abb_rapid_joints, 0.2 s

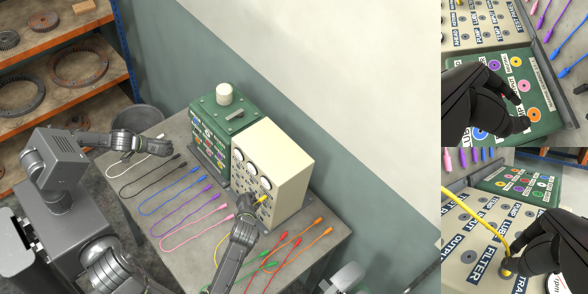R joints 21 37 -9 113 66 -61 -86, 569 -208 206, 84 1 -55, -1 100 0, 0, tips 12 31 105, 14 46 106, 5 37 56, -8 35 50, -18 35 45. L joints 11 54 -29 136 21 -58 -23, 473 197 147, 67 32 -67, -42 91 0, 8, tips 13 -24 105, 13 -54 105, 5 -36 62, -8 -34 56, -18 -32 50. Torso joints 792. Base. Camera 74 -689 1464, 35 47 -81, 80 -60 -1
T_ROB_R: MoveAbsJ [20.7,37.4,-8.7,113.1,65.7,-60.6,-86.5], vmax, fine, tool0;
T_ROB_R: g_MoveTo 0.0;
T_ROB_R: Set_thumb [12.4,30.6,105.4];
T_ROB_R: Set_index [14.1,46.2,106.3];
T_ROB_R: Set_middle [5.1,37.2,55.6];
T_ROB_R: Set_ring [-8.1,35.0,49.7];
T_ROB_R: Set_little [-18.3,34.5,45.0];
T_ROB_L: MoveAbsJ [11.2,53.9,-28.8,136.2,21.2,-57.9,-22.7], vmax, fine, tool0;
T_ROB_L: g_MoveTo 8.4;
T_ROB_L: Set_thumb [13.0,-24.2,104.7];
T_ROB_L: Set_index [13.2,-54.3,105.4];
T_ROB_L: Set_middle [4.8,-36.1,62.3];
T_ROB_L: Set_ring [-8.3,-33.9,55.6];
T_ROB_L: Set_little [-18.2,-32.3,50.1];
Set_torso [792.2];
Set_base [0.0,0.0,0.0];

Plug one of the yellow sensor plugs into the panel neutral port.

T_ROB_R: MoveAbsJ [20.5,37.5,-8.6,113.3,65.7,-60.6,-86.4], vmax, fine, tool0;
T_ROB_R: g_MoveTo 1.8;
T_ROB_R: Set_thumb [12.4,26.6,104.4];
T_ROB_R: Set_index [13.1,52.2,105.3];
T_ROB_R: Set_middle [5.1,36.2,61.6];
T_ROB_R: Set_ring [-8.1,35.1,51.0];
T_ROB_R: Set_little [-18.3,33.5,48.0];
T_ROB_L: g_MoveTo 8.3;
T_ROB_L: Set_thumb [12.9,-24.7,104.2];
T_ROB_L: Set_index [13.1,-54.4,105.4];
T_ROB_L: Set_middle [4.8,-36.2,62.3];
T_ROB_L: Set_ring [-8.7,-33.8,56.4];
T_ROB_L: Set_little [-18.1,-32.5,50.4];
